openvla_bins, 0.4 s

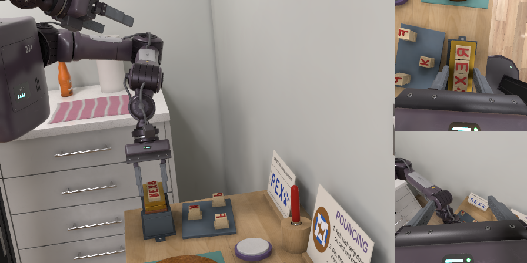R -189 -238 1268, 74 23 64, 65 1 -76, 110. L -111 146 1428, 14 99 -4, -99 13 -10, 49. Base. Camera 658, -10 -95 -31

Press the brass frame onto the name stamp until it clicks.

128 128 128 128 128 128 255 129 130 129 128 128 128 92 128 128 128
